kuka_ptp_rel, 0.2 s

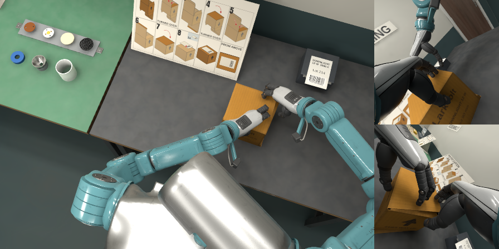R joints 66 42 -75 95 76 -39 -10, 525 -93 970, 11 17 -98, 53 82 21, 62, tips 15 9 124, 21 85 125, 4 85 125. L joints 24 10 -51 112 -4 -60 28, 450 -56 952, 35 -22 -91, -77 49 -41, 69, tips 15 -5 124, 21 -89 125, 4 -89 125. Torso joints 369. Base. Camera 10 18 2102, 30 11 -95, 33 -94 0

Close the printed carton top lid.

R: GRIP(61.8)
L: GRIP(66.0)
